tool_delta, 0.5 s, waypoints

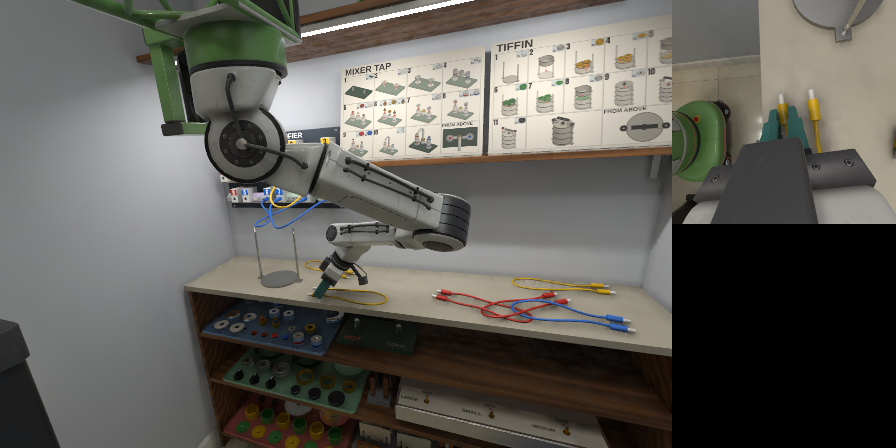R -86 458 887, -57 81 15, 25 0 97, 14. Base. Camera 476, -2 26 97, 100 7 0

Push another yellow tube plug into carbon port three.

R597550348467490541486 B500500500
